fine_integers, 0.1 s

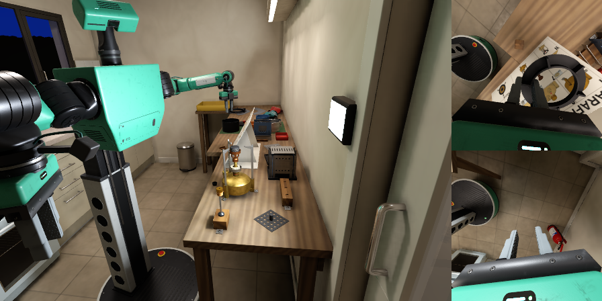R 424 -550 325, 0 -1 -100, 61 -79 1, 34. L 251 677 269, -1 1 -100, 70 71 0, 20. Base. Camera 789 -705 566, -36 86 -36, 93 37 -5
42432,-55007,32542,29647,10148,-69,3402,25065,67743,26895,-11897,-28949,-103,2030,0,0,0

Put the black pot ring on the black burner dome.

42417,-55018,32515,29657,10151,-64,3402,28205,62237,29723,-11920,-28987,-40,0,-2,5,3
